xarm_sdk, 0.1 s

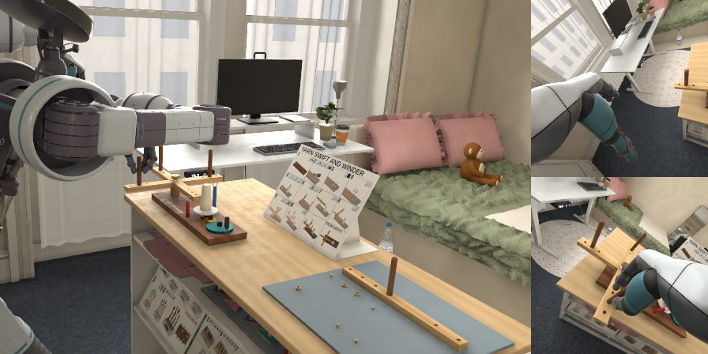R 564 309 153, 0 0 -100, 99 -15 0, 15, tips 20 40 153, 34 74 155, 9 75 155. L 454 576 382, 0 0 -100, -82 -57 0, 119, tips 21 14 152, 30 -130 154, 6 -130 154. Base. Camera -526 -1398 755, 68 67 -29, 71 -70 7
right.set_servo_cartesian([563.6, 309.2, 152.9, -179.9, 0.0, 81.5])
right.set_gripper_position(105)
right.move_thumb(20.5, 39.7, 153.1)
right.move_index(33.6, 74.4, 154.5)
right.move_middle(9.0, 75.2, 154.6)
left.set_servo_cartesian([453.8, 576.0, 382.0, 179.9, -0.1, -55.4])
left.set_gripper_position(850)
left.move_thumb(21.5, 13.7, 151.9)
left.move_index(29.9, -129.7, 153.6)
left.move_middle(5.8, -130.2, 154.5)
base.move(0.0, 0.0, 0.0)

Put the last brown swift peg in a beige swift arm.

right.set_servo_cartesian([563.0, 308.4, 185.9, -179.9, 0.0, 81.5])
right.set_gripper_position(117)
right.move_thumb(21.5, 39.6, 153.1)
right.move_index(33.6, 76.9, 154.6)
right.move_middle(8.9, 76.6, 154.7)
left.set_servo_cartesian([453.6, 575.9, 381.8, 179.9, -0.1, -55.4])
base.move(-0.1, 0.0, 0.0)
